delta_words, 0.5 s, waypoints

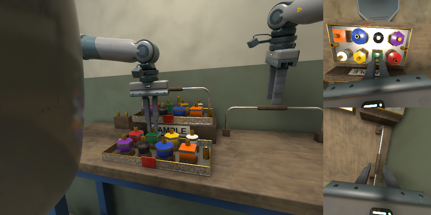R 394 101 536, 6 99 16, 33 -17 93, 46. L -43 178 520, 0 100 0, -99 0 15, 12. Camera 256, -1 20 98, 100 6 0

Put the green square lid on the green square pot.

R right 0 L down 1 open 15
